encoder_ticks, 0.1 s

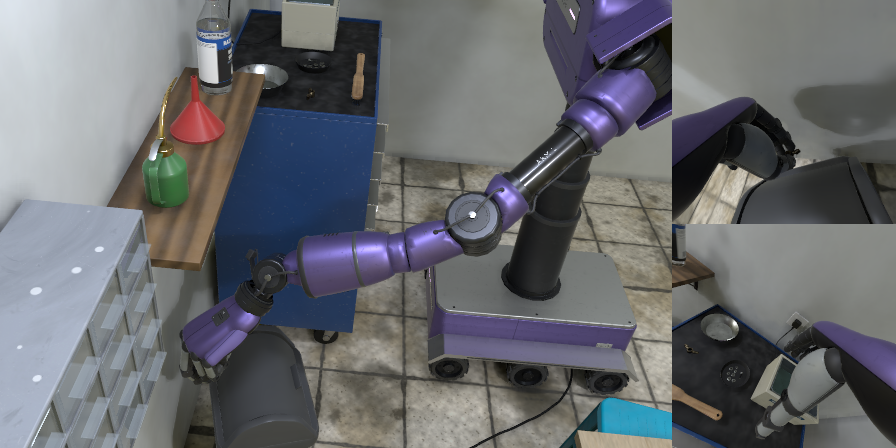R joints 106 36 -70 106 71 -100 65, 760 -195 1225, 0 0 -100, 100 0 0, 168, tips 26 -19 216, 37 182 218, 7 183 219, -22 184 213, -49 181 180. L joints 52 33 -51 40 28 -41 51, 970 705 510, 4 1 -100, -84 -54 -4, 6, tips 26 -64 218, 41 -97 219, 11 -94 219, -17 -75 98, -39 -73 89. Torso joints 408. Camera 663 1757 1858, 2 -78 -63, -100 -7 6
3253,2458,1253,3258,2856,914,2789,168,26,-19,216,37,182,218,7,183,219,-22,184,213,-49,181,180,2642,2429,1470,2502,2366,1583,2623,6,26,-64,218,41,-97,219,11,-94,219,-17,-75,98,-39,-73,89,408

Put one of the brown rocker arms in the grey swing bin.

3253,2457,1253,3258,2856,914,2788,168,26,-18,216,37,182,218,7,183,219,-22,184,213,-49,181,180,2636,2419,1443,2477,2354,1616,2656,0,28,-73,215,40,-91,217,11,-90,217,-18,-76,97,-38,-73,89,408
